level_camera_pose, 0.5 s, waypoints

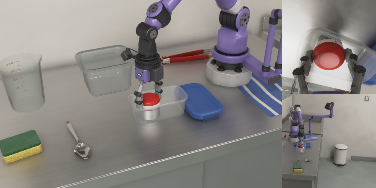R 0 557 858, 0 100 0, 72 0 70, 60. Camera 607, -2 53 85, 100 4 0
R500639464500600500572500570060

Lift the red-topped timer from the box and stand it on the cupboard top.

R500627464500600500570500571051
